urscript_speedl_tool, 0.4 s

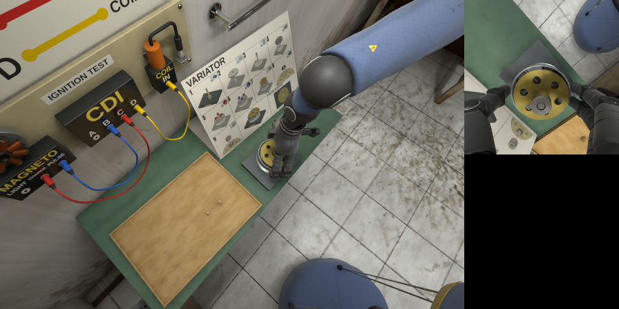R 163 678 291, -1 100 0, 0 0 -100, 109, tips 0 -70 177, 15 62 178, -15 62 178. Base. Camera 750, 3 92 39, 100 -4 0

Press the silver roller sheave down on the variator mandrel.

speedl(in_tool([0.000, 0.000, 0.000, 0.00, 0.00, 0.00]), a=5)
rq_move(106)
set_thumb([0.000, 0.023, 0.002])
set_index([0.000, -0.021, 0.000])
set_middle([0.000, -0.018, 0.000])
set_base([0.000, 0.000, 0.000])
